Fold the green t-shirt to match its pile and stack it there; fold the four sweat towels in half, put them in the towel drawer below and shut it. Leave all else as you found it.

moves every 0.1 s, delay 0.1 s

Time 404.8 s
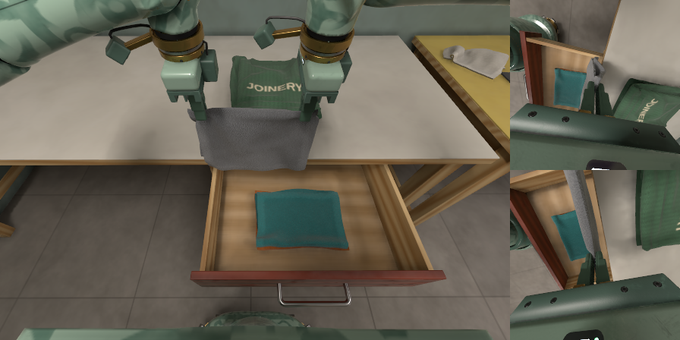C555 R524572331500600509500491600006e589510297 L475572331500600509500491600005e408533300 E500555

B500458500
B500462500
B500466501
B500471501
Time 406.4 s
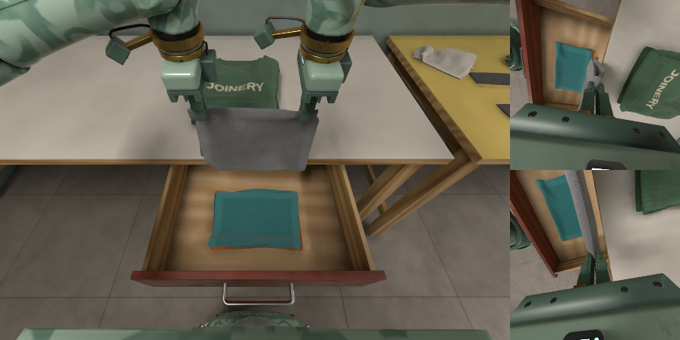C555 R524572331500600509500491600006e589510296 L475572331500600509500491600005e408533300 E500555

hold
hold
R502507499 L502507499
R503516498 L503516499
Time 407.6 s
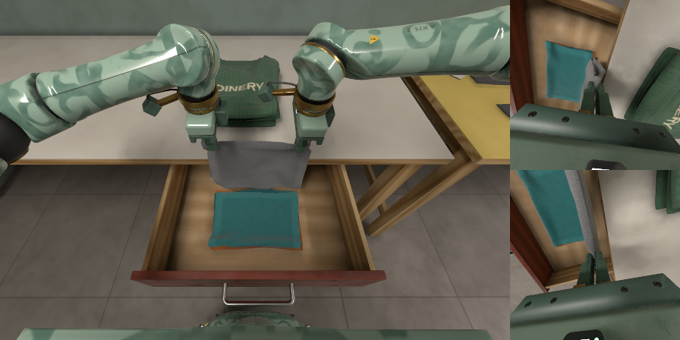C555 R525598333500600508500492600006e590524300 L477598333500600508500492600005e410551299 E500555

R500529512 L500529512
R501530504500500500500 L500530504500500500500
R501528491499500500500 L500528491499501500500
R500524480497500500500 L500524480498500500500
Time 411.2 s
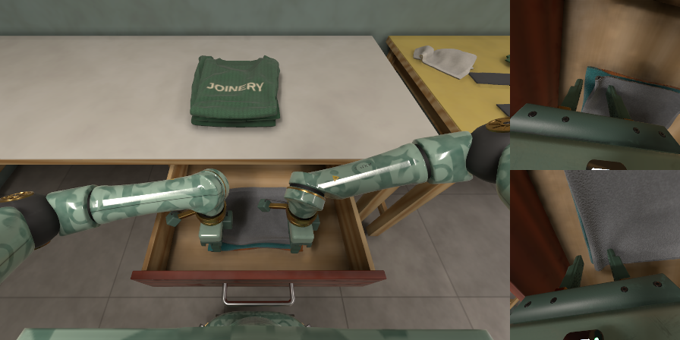C555 R526648293500599484500516599044e588559298 L477648293500599484500516599044e407583281 E500555

hold
R501488500501500500500 L499489499501500500503
R502476500502500500500 L498476500502500500500
R503465502503500500500 L498465502503500500500
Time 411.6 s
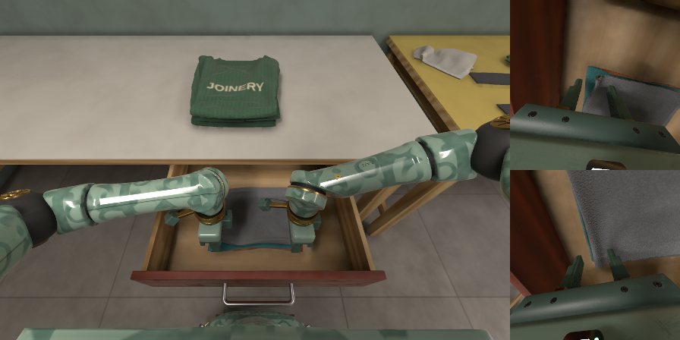C555 R526645293500599485500515599044e589557298 L476645293500599485500515599047e406583282 E500555

R502459504504500500500 L498458504504500500500
R502456510504500500500 L499455509504500500500
R500456515505500500500 L500456515504500500500e498475514
R500457519505500499500 L501457520505500500500e500475514
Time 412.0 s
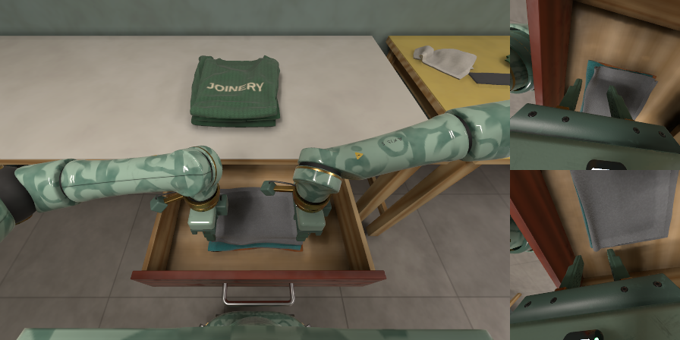C555 R527629296500600491500509600044e593546299 L475629295500600491500509600047e403573287 E500555

R500459522505500499500 L501458522505500500500
R500461524504500500500 L501460525505500500500
R500462527504500500500 L501462527504500500500
R500463530505500500500 L500463529504500500500
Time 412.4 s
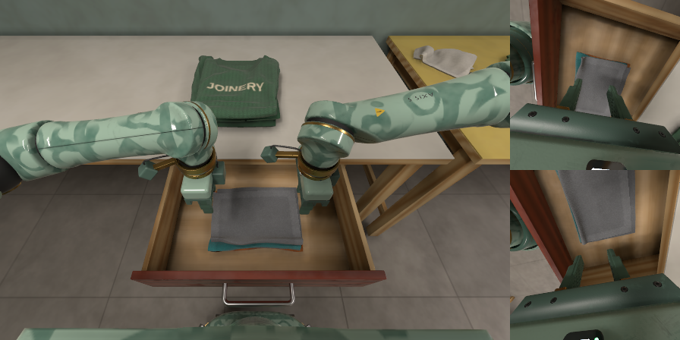C555 R527609307500600499500501600044e595533298 L476609307500600499500501600047e403561293 E500555

R500464531505500500500 L500464531505500500500
R500465532504500500500 L500465532505500500500
R500467531504500500500 L500466531504500500500e506482507
R500474525503500500500 L500474525503500500500
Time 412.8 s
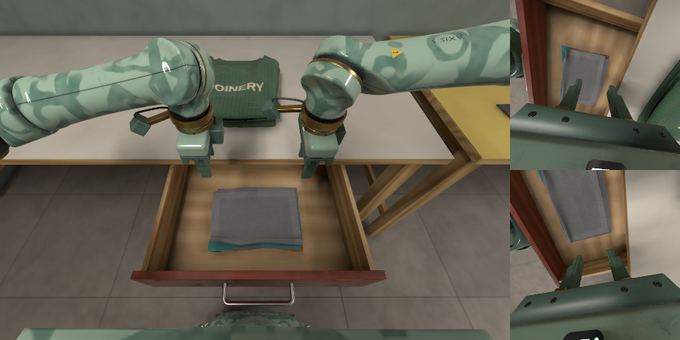C555 R527595319500600505500495600044e595524298 L476595319500600505500495600047e405549297 E500555

R499483517502500500500 L500483517502500500500
R500492508 L500491509502500500500
R500497502
hold
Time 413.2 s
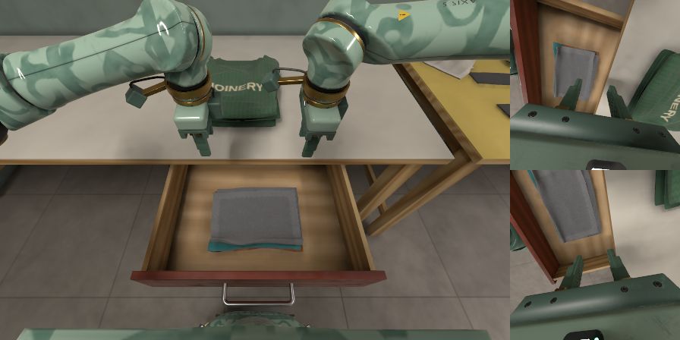C555 R527587327500600508500492600044e593519297 L476587327500600509500491600047e407545299 E500555

hold
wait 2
B500502500
B500507500
B500515500
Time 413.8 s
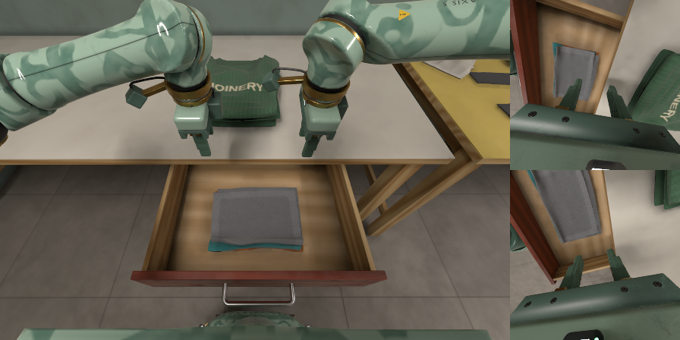C555 R527587327500600508500492600044e593519297 L475587327500600509500491600047e407545299 E500555

B500524500
B501532500
B501539500
B501545500
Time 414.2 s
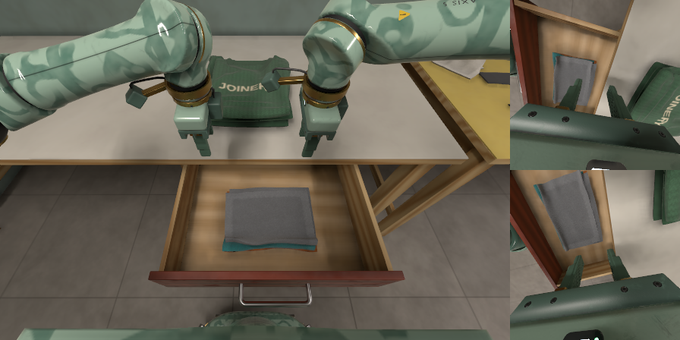C555 R527587327500600508500492600044e595519297 L476587327500600509500491600047e409545299 E500555

B501550500
B501555500
B501559500
B501562500
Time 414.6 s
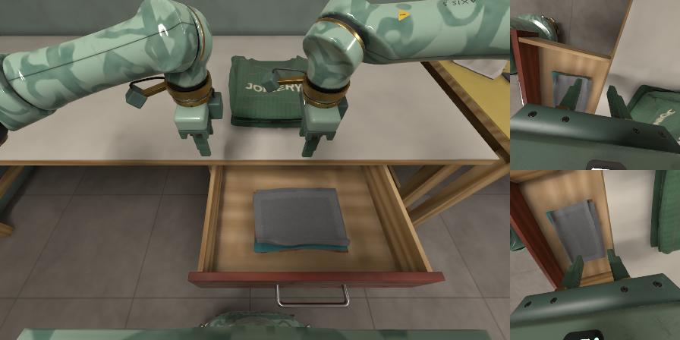C555 R527587327500600508500492600044e593519297 L475587327500600509500491600047e407545299 E500555

B501563500
B501563500
B501563500
B501561500
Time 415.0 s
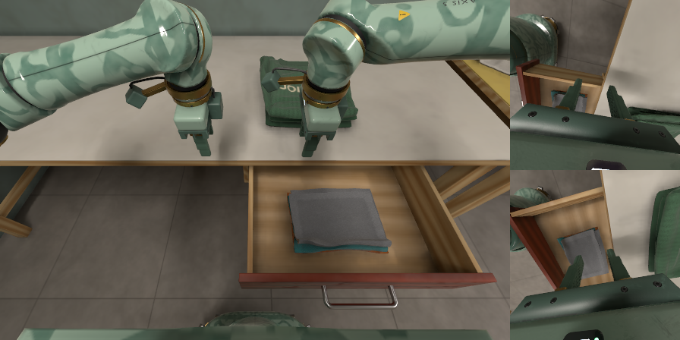C555 R527587327500600508500492600044e597519297 L476587327500600509500491600047e411545299 E500555

B501558500
B501555500
B501550500
B500544500
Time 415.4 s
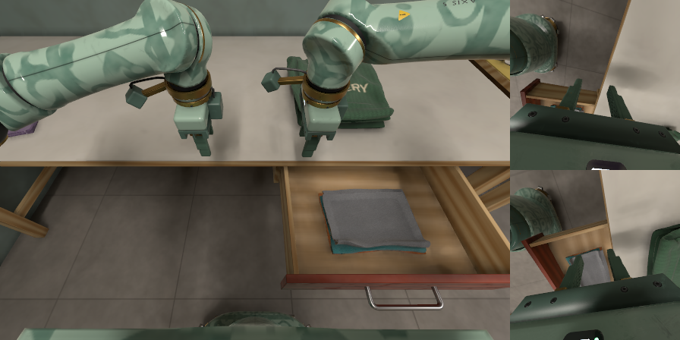C555 R527587327500600508500492600044e596519297 L476587327500600509500491600047e410545299 E500555

B500538500
B501531500
B501523500
B500515500
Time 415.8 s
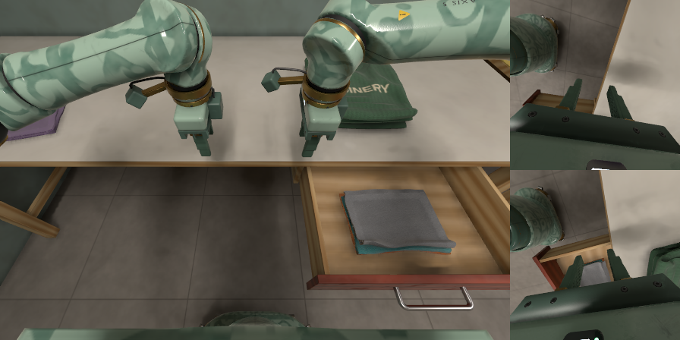C555 R527587327500600508500492600044e595519297 L476587327500600509500491600047e409545299 E500555

B500507500
R501499499501500500500 B501504500
B502507500
B504513500
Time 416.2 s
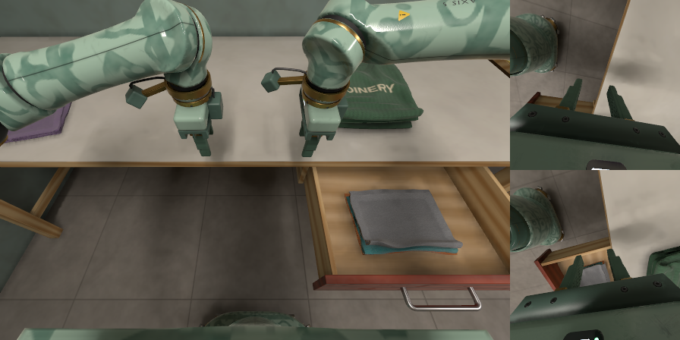C555 R527587327500600509500491600044e593519297 L475587327500600509500491600047e407545299 E500555

B506519500
B508525500
B509531500
B511537500
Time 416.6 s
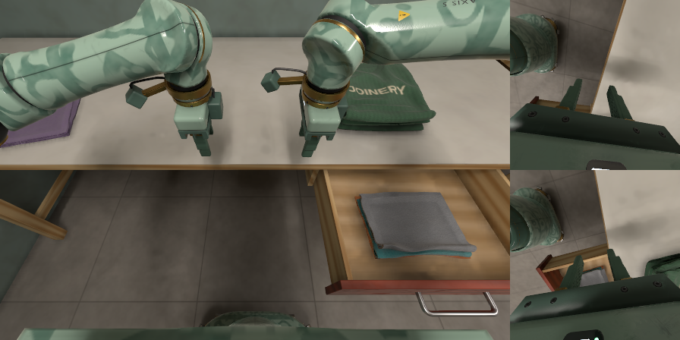C555 R527587327500600509500491600044e595519297 L475587327500600509500491600047e408545298 E500555

B513542500
B514546500
R500500500 B516550500
B517555500
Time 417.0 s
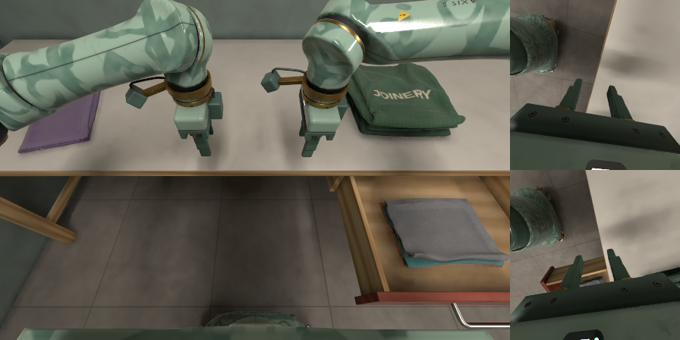C555 R527587327500600509500491600044e596519296 L476587327500600509500491600047e410545298 E500555

B518558500
B519561500
B520564501
B520566501
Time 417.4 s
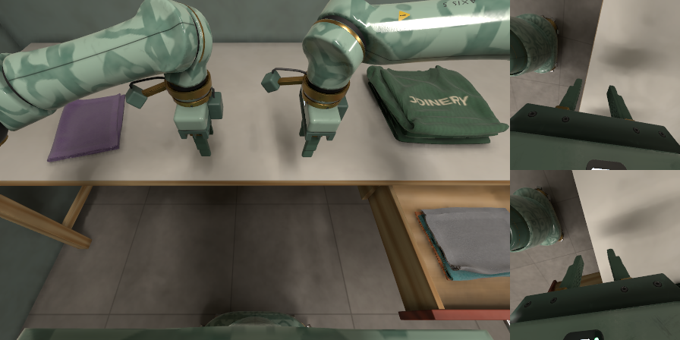C555 R527587327500600509500491600044e597519296 L476587327500600509500491600047e411545298 E500555

B521568500
B521569500
B521569500
B521569500
